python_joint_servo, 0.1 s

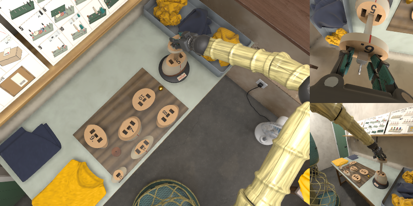R joints 131 49 20 96 86 15 -141, 894 -457 354, 66 12 -74, -18 98 0, 47. Torso joints 822. Base. Camera 375 -90 1452, 24 -11 -97, -43 -90 -1
arm.servo_j([2.282, 0.847, 0.349, 1.674, 1.503, 0.260, -2.460])
arm.gripper.move(0.047)
torso.move(0.822)
base.move(0.000, 0.000, 0.000)

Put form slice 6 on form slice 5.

arm.servo_j([2.184, 0.863, 0.392, 1.657, 1.295, 0.237, -2.287])
arm.gripper.move(0.037)
